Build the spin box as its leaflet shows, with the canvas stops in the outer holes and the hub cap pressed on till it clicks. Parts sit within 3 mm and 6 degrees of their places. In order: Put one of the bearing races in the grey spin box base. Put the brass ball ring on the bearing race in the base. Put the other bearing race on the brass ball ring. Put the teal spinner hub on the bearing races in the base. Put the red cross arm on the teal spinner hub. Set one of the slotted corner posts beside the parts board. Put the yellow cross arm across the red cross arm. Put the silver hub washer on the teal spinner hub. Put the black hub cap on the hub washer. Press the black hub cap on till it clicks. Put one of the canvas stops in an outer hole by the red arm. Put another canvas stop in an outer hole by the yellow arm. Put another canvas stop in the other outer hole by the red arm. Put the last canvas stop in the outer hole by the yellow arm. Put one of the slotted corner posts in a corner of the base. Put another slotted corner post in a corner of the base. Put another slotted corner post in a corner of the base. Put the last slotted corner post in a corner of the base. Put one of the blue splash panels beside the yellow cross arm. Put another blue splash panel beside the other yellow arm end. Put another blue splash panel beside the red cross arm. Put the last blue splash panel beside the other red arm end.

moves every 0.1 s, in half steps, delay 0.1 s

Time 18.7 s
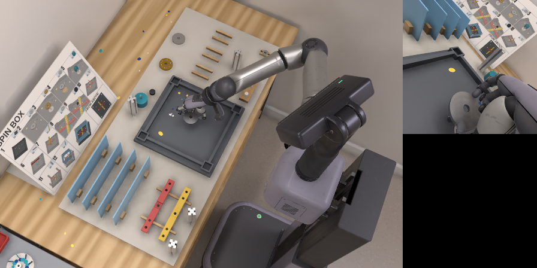C565 R515883438496598481402500520028t513512591i513569592m506538553r492536547e608816464

R502512499500500500500
R500514500
R499518498
R501524497
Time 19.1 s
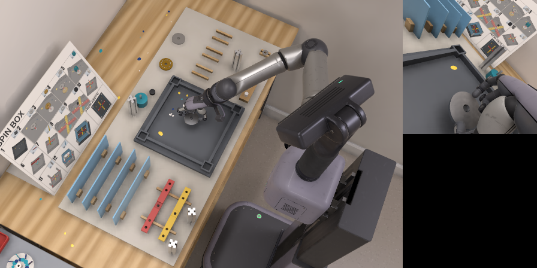C565 R516885438495598481402499520028t513512591i513569592m506538553r492536547e608817464

R501530497
R501532497
R499532498
R501530497
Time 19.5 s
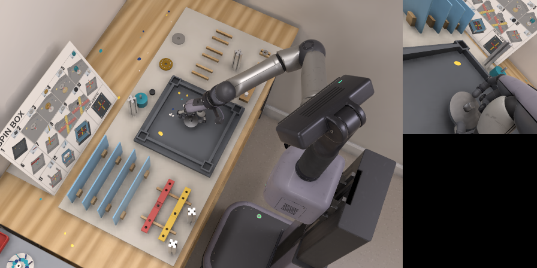C565 R516890438496598481402499520028t512512591i513569592m506538553r492536547e607818464

R499524498
R499516498
hold
hold
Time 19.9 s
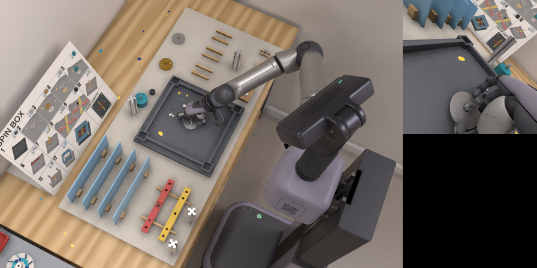C565 R516894438496598481402499520028t512512591i513569592m506538553r492536547e605820464

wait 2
Rt500505499i501493499
Rt499500500i500499500
R501496497t500498500i500502502
R502492499t500497501i500504504
